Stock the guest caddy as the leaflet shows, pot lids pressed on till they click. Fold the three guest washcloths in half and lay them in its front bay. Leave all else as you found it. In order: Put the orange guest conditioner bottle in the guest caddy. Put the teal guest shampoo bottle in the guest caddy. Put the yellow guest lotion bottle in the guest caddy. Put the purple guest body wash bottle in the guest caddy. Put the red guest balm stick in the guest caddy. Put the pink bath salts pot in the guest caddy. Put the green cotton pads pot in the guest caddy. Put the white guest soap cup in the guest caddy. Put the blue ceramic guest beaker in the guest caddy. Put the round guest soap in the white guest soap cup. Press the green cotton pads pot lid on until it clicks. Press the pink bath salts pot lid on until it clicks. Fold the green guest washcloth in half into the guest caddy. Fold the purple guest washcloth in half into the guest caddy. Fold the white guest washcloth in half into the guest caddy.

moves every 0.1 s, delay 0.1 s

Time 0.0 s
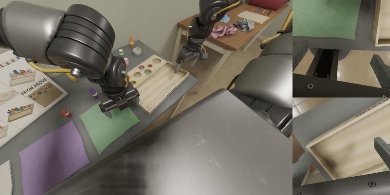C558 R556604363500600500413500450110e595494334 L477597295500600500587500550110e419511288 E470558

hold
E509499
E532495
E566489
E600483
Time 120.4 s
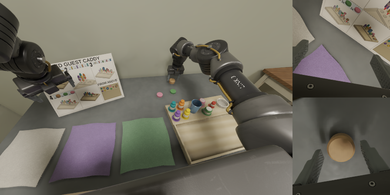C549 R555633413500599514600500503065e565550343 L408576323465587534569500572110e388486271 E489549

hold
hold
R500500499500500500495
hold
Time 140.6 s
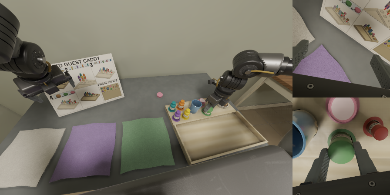C548 R593624335500600501590500544043e640537301 L408576323465587534569500572110e388486271 E489549

R501501499
R501500499
R501498499
R500497499
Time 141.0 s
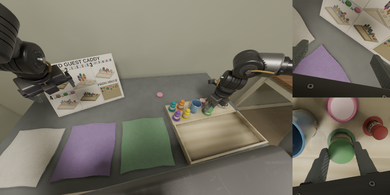C549 R593624334500600500590500544043e640537301 L408576323465587534569500572110e388486271 E489549

R499496500
hold
R500499500
hold
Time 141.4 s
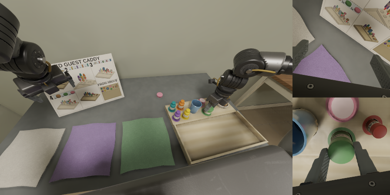C548 R593623334500600500590500544043e640536301 L408576323465587534569500572110e388486271 E489549

hold
R500501500
R500502500
R500503500
R500503500
R500503500
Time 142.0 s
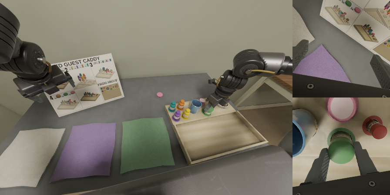C548 R593624334500600500590500544043e640537301 L408576323465587534569500572110e388486271 E489549

R500503499
R500500500
hold
R500500500
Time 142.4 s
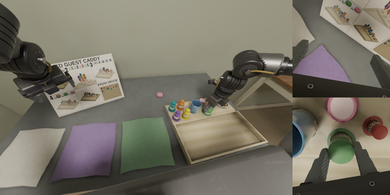C548 R593624335500600500590500544043e640537301 L408576323465587534569500572110e388486271 E489549

hold
hold
hold
R500500500500500500511
hold
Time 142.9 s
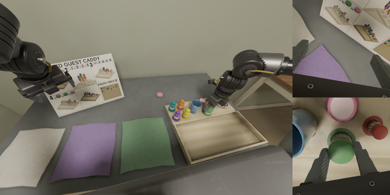C548 R593624334500600500590500544043e640537301 L408576323465587534569500572110e388486271 E489549

hold
hold
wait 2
R500494500
R499488500
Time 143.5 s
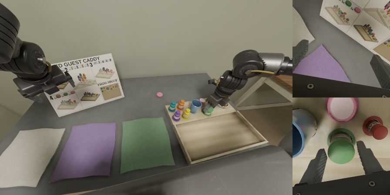C548 R593624334500600500590500544054e640537301 L408576323465587534569500572110e388486271 E489549

R497480501
R493475504
R484473509e488476509
R476474515500502500503e478470517
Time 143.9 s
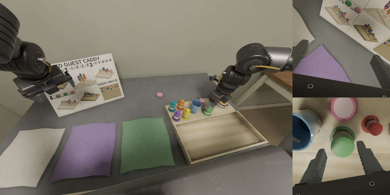C548 R591615335500600500590500544054e638531302 L408576323465587534569500572110e388486271 E489549

R469483519500504500500e471474524
R464493521500505500500
R462499523500506500500
R462500524500507500500
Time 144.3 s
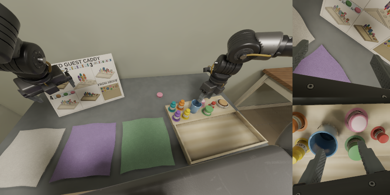C548 R579610343500600500592500539057e625523313 L408576323465587534569500572110e388486271 E489549

R461500524500507501500
R461499523500507501503
R461499523500506500500
R462501523501506500500
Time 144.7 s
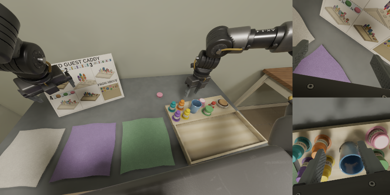C548 R564610352500600500595500531057e614521322 L408576323465587534569500572110e388486271 E489549

R462504523501506500500e461499520
R463508522500506500500e461502519
R464513522500505500500e462507518
R466517522501505501500e463512517
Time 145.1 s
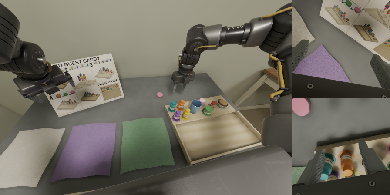C548 R547612363500600499598500522060e593522333 L408576323465587534569500572110e388486271 E489549

R466519522501505501500
R467519521501505500500
R469518518500504500500
R473515516500504500500
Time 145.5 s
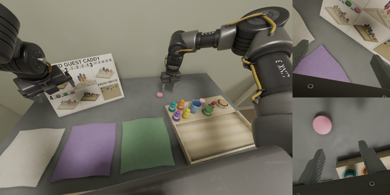C548 R533620371500600500599500515060e578528338 L408576323465587534569500572110e388486271 E489549

R481510512
R488506508501502500500
R495503504
hold
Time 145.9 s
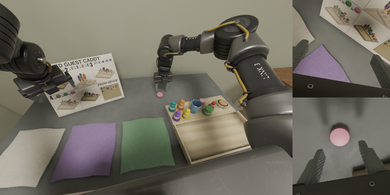C549 R526623376500600499599500511060e571531340 L408576323465587534569500572110e388486271 E489549

R500500500
hold
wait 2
R500503500
R500506500
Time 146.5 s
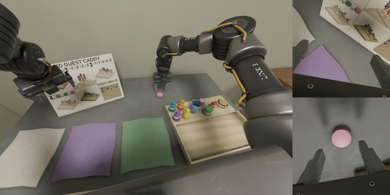C548 R526624376500600500599500511060e571532340 L408576323465587534569500572110e388486271 E489549

R501511500
R501515500
R500520500
R500522500
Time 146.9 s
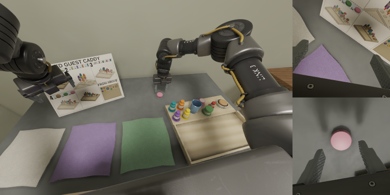C548 R526629376500600500599500511060e570536341 L408576323465587534569500572110e388486271 E489549

R500521500
R501518500501500500497
R500513500501499500497
R500509500
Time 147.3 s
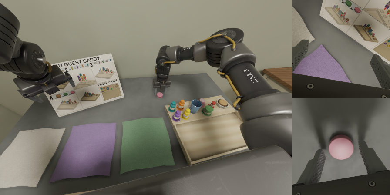C549 R526637376500600500599500511058e570541342 L408576323465587534569500572110e388486271 E489549

R500504500
hold
hold
R500500500500500500460
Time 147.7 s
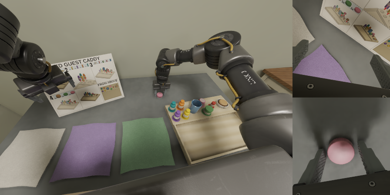C548 R526639376500600501599500512057e569541342 L408576323465587534569500572110e388486271 E489549

R500500500500500500460
R500500500500500500460
R500500500500500500490
R500500500500500500490
R500500500500500500490
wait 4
R501494499
